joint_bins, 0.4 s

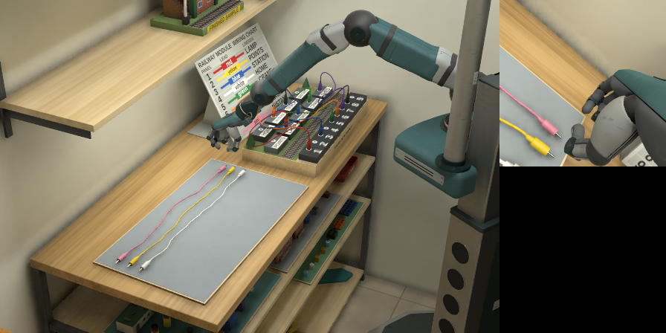R joints -39 59 78 6 9, 587 457 884, -6 8 -100, 85 52 0, 10, tips 18 29 107, 17 65 108, 7 43 74. Torso joints 697. Base. Camera -1200 1541 2102, 71 -47 -52, -55 -84 0

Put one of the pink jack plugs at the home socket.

128 130 127 127 128 28 128 128 128 128 128 128 128 128 128 128 128 128 128
